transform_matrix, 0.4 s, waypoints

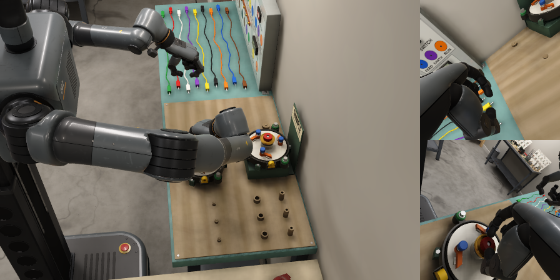R 450 13 71, 0 0 -100, -50 87 0, 9, tips 17 28 107, 25 63 109, 6 44 67, -13 42 60. L 425 300 117, 0 0 -100, -100 -1 0, 9, tips 17 -28 108, 25 -64 109, 6 -44 75, -13 -40 66. Base. Camera 368 -922 1148, 7 67 -74, 99 -10 1
right matrix: -0.867 -0.498 0.000 0.450 -0.498 0.867 -0.004 0.013 0.002 -0.004 -1.000 0.071; gripper: 0.009; thumb: 0.017 0.028 0.107; index: 0.025 0.063 0.109; middle: 0.006 0.044 0.067; ring: -0.013 0.042 0.060
left matrix: 0.012 -1.000 0.001 0.425 -1.000 -0.012 -0.002 0.300 0.002 -0.001 -1.000 0.117; gripper: 0.009; thumb: 0.017 -0.028 0.108; index: 0.025 -0.064 0.109; middle: 0.006 -0.044 0.075; ring: -0.013 -0.040 0.066
base: 0.000 0.000 0.000

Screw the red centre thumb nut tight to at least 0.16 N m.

right matrix: -0.932 0.362 -0.001 0.451 0.362 0.932 0.000 0.011 0.001 -0.001 -1.000 0.070; gripper: 0.000; thumb: 0.019 0.038 0.103; index: 0.024 0.052 0.103; middle: 0.006 0.045 0.065; ring: -0.013 0.042 0.058
left matrix: 0.014 -1.000 -0.001 0.425 -1.000 -0.014 -0.001 0.300 0.001 0.001 -1.000 0.117; index: 0.026 -0.064 0.109
